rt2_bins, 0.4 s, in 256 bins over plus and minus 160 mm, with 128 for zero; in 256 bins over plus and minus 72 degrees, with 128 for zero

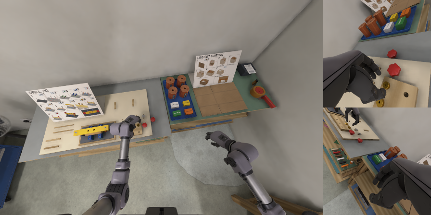R 310 -320 188, 0 0 -100, 82 57 0, 22, tips 15 29 124, 22 66 126, 5 65 125, -11 40 66, -27 38 60. L 451 196 88, 0 0 -100, -87 50 0, 33, tips 15 -23 124, 23 -71 126, 5 -71 125, -11 -40 66, -27 -38 59. Base. Head 0 66. Camera 220 0 928, 41 0 -91, 0 -100 0

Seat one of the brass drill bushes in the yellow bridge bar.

0 128 128 128 128 128 128 198 128 128 128 128 128 128 128 128 128 128 128 128 128 128 128 128 128 125 128 128 128 166 128 128 128 128 128 128 128 128 128 128 128 128 128 128 128 128 128 128 128 128
